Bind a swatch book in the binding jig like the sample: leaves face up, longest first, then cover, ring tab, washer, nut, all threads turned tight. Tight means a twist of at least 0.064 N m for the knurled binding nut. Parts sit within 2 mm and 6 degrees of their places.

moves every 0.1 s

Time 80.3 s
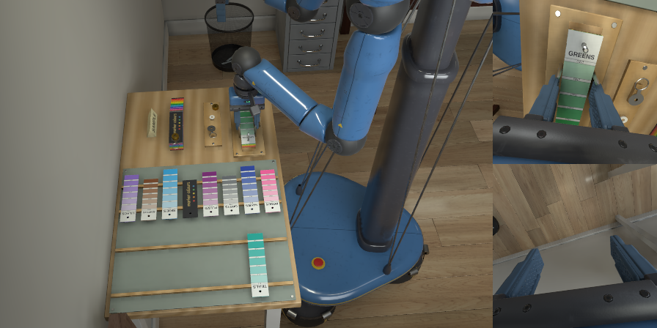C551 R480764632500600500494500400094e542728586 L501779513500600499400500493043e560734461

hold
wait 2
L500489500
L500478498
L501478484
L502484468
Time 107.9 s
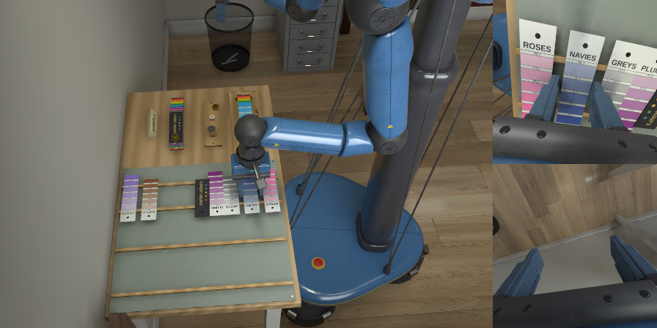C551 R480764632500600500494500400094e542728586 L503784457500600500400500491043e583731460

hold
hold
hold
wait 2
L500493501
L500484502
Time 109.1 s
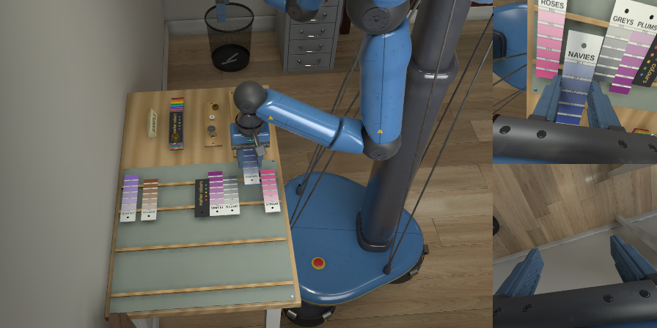C551 R480764632500600500494500400094e542728586 L502770472500600499400500491038e578732456

L498496547
L499499548
L499500548501501500500
L499500548
L499501547
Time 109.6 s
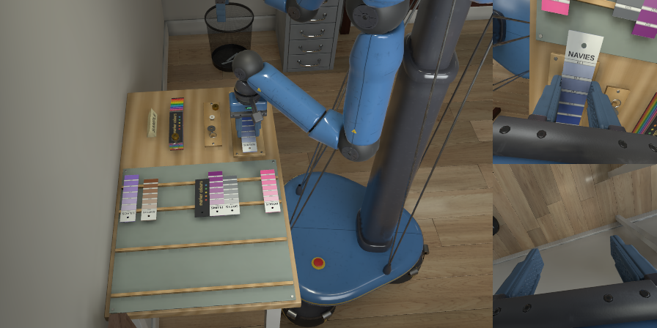C551 R480764632500600500494500400094e542728586 L501769499500600499400500492038e566734456

L499502541
L499503533
L499503523
L500503514
L500501506
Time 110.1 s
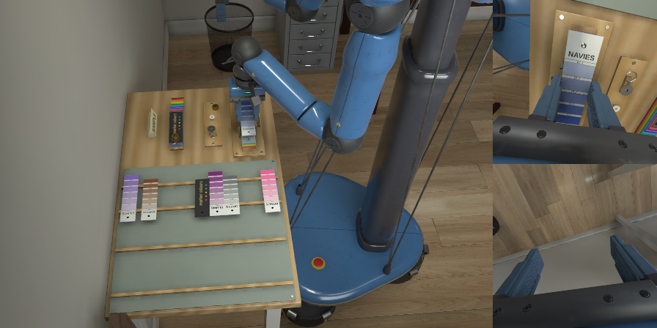C551 R480764632500600500494500400094e542728586 L501771513500600499400500492038e558734462

L500500501
hold
L500500500
hold
L500501500
L500503500
L500504500
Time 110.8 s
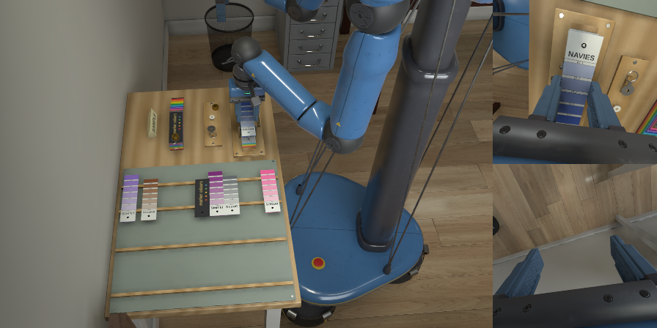C551 R480764632500600500494500400094e542728587 L501772513500600499400500492038e558734462

L500505500
L500509500
L500513500
L500512500
L500508499
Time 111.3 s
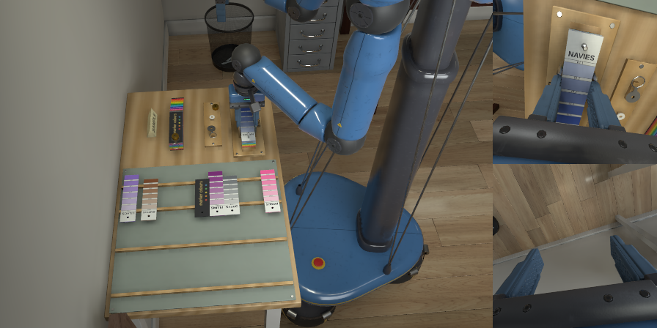C551 R480764632500600500494500400094e542728587 L501777513500600499400500492038e559734461

L501504499
hold
L500500500
hold
L500499500500500500510
L500499500500500500505
L500500500
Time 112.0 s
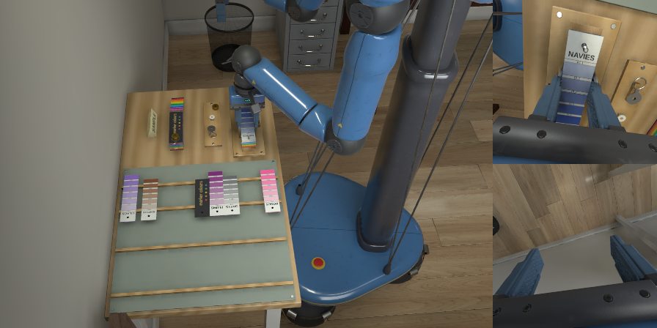C551 R480764632500600500494500400094e542728586 L501778513500600499400500492042e559734461

hold
hold
hold
hold
hold
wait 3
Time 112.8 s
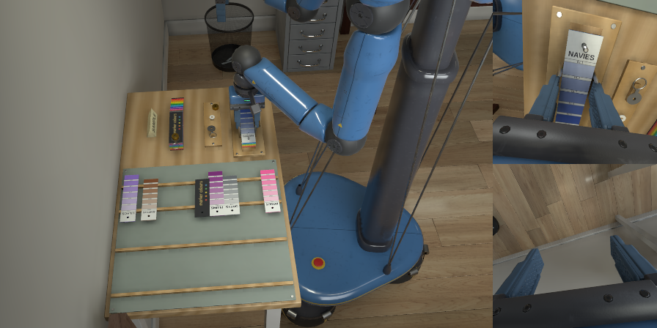C551 R480764632500600500494500400094e542728586 L501778513500600499400500492043e559734461

L500489500
L498479498
L487481490
L476487480500500501500
L467494474
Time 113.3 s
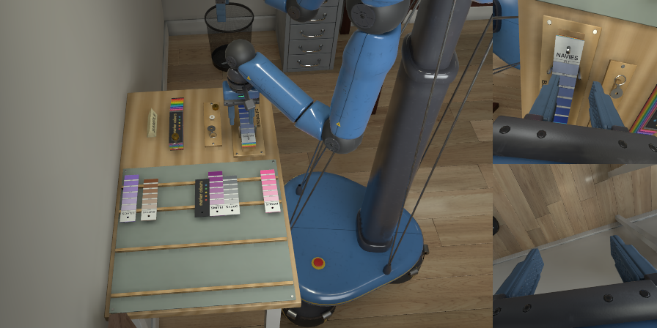C551 R480764632500600500494500400094e542728587 L495770508499600500400499492043e557734462

L463500470500500501473
L462503468500501502500
L461502469
L461502469499500502500
L461503469
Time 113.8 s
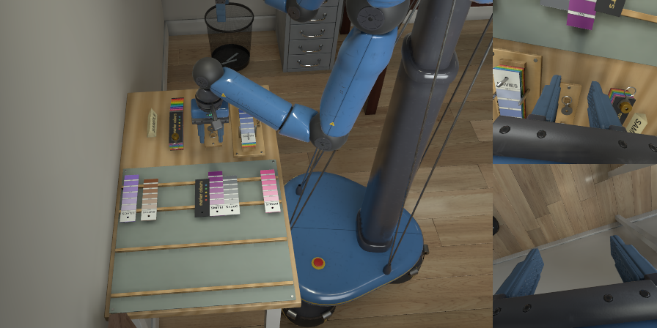C551 R480764632500600500494500400094e542728587 L474771491497600500400497493032e548733464

L461503468499500502500
L461502468499500503500
L461502469
L461503469500500502500
L461503469500500502500
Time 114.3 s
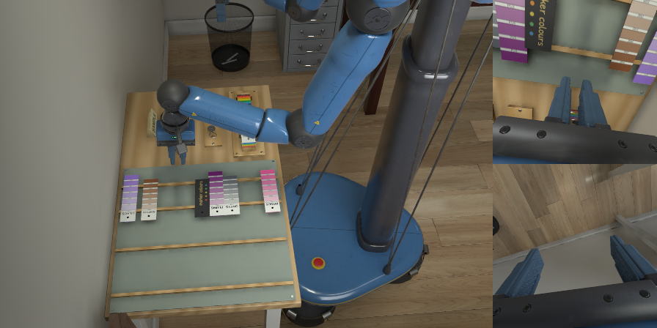C551 R480764632500600500494500400094e542728586 L453772472494600500400494493016e534729463

L461502469499500502500
L461503469499500502500
L463505470
L469509474
L476513480500500501500
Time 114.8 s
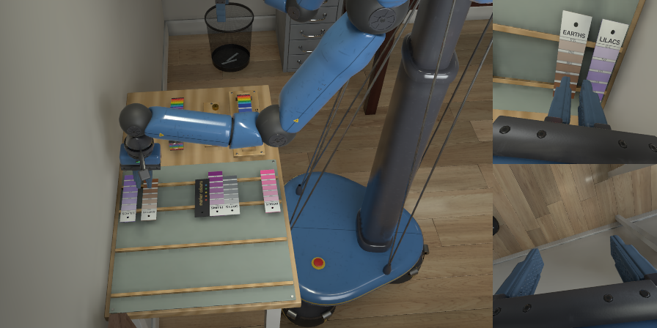C551 R480764632500600500494500400094e542728586 L433776455493600499401493493016e517722458

L484513487
L490510493
L496505497
hold
hold
